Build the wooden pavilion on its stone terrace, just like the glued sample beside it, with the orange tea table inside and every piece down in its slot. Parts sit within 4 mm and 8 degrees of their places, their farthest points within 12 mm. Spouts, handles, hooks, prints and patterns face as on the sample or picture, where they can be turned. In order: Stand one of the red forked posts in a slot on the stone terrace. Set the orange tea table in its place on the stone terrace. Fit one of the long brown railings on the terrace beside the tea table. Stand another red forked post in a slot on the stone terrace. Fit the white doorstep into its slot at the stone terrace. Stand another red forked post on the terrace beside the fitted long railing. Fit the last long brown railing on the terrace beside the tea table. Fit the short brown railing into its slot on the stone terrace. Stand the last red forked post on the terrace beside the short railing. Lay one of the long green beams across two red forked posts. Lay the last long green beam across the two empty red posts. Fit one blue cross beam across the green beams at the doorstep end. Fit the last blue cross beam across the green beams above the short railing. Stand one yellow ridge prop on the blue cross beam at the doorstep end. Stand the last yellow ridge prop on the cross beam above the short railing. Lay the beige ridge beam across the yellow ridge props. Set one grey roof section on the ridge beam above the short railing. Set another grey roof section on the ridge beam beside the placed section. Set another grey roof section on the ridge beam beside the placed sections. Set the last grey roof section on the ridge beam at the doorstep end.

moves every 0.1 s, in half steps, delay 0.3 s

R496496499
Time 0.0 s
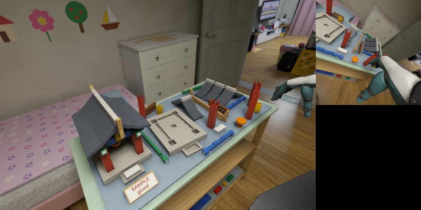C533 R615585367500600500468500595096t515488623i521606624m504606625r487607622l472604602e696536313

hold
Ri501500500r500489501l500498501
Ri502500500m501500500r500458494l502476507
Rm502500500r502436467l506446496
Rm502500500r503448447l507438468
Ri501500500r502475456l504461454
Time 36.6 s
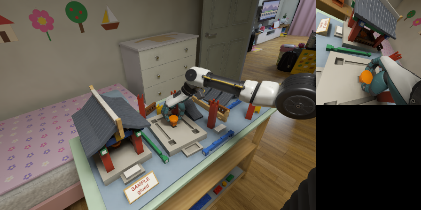C533 R511613394496600501400496501037t515520624i524572625m507573625r490542556l478541551e589556337

R500500498
R499504496500500498500
R499504496
R500502498
R501502498
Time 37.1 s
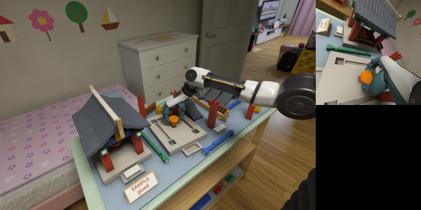C533 R511613394496600501400496501037t515520624i524572625m506573625r490542556l478541551e589556336

R501502498
R501502498
R500502498
R501506496
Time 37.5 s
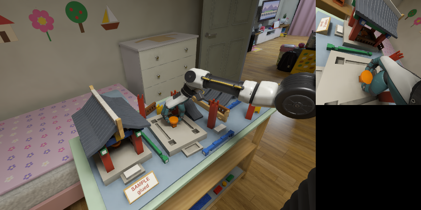C533 R511615394497600500400497501037t515520624i524572625m507573625r490542556l478541551e588556337

R499508496
R501510498
R500506498
R501502498
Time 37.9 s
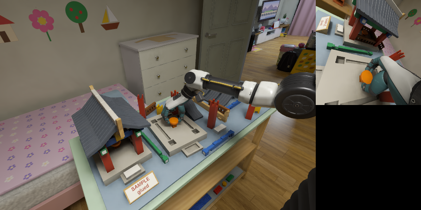C533 R511616394497600500400497501037t515520624i524572625m507573625r490542556l478541551e588556337

hold
hold
R501498498
R501496498t502516497i498492499m500492498r500501500
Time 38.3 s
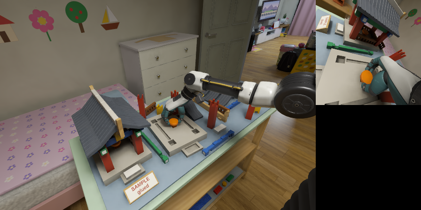C533 R511617394497600500400497501037t515520624i524572625m507573625r490542556l478541551e588555337

Rt501505499i499497499m500497499
Rt500499500i500501500m500501500r500499500
Rt500497500i501503500m500503500r500499500
Rt500495500i501505500m500505500
Rt500494500i500508500m500507500r500499502l500499501
Ri499505500m500505500r500499506l501498505
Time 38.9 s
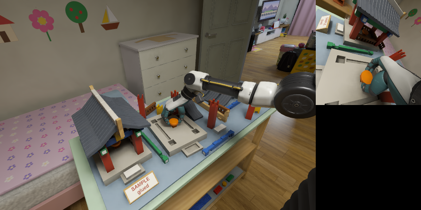C533 R511617394497600500400497501040t515519624i524573625m507574625r490542556l478541552e588555337

Rt500498500m500502500
R500492498l500499503
R501478498r500500502l500500502
R506464500t500507500i500494500m500494500r500500504l500500503
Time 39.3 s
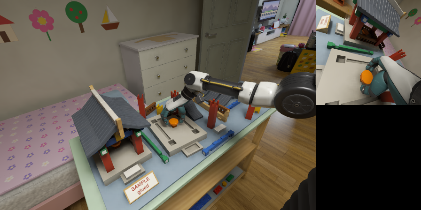C533 R511617394497600500400497501053t515513624i524580625m507581625r490540560l479540554e588555337

R523464509502494500500t500512500i500488500m500488500
R542470518504490499500t500512500i500488500m500488500
R566478531506484500500t500504500i500498500m500498500
R582484539506480500500t500501500i500497500m500497500
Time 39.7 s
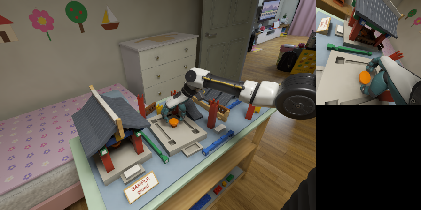C533 R512613394497600501400497500047t515516624i524577625m507578625r490540564l478539558e589556337

R595488548508476500500i500499500m500499500
R601492549510474499500t501508498i499494499m499494498r500500498l501500499
R603496550510474499500t500502500i500499500m500498500r500499500l501500500
R603498550509474502500t500505499i500497499m500497499r500500499
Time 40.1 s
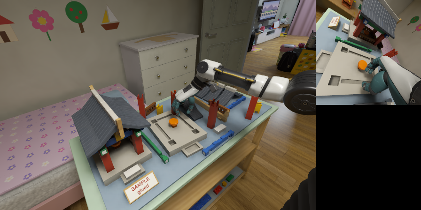C533 R526610401497600505401497488032t515523624i524570625m507570625r490540566l478539559e599557342

R603498550509474502500t499498501i501501500m500501501r500500501
R603500550511474501500t500504500i500497500m500498500r500501500
R601502549511474501500t500497501i500502501m500501501r500500501
R597504548509474502500t500498501
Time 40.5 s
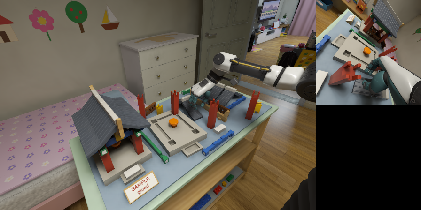C533 R547609412495599511405498470023t515528623i523566625m506566624r490540565l479539559e614554351

R585504543507478502500m500502500
R568506532507482502500t500499500m500501500
R551510522504488501500
R534510512502492501500
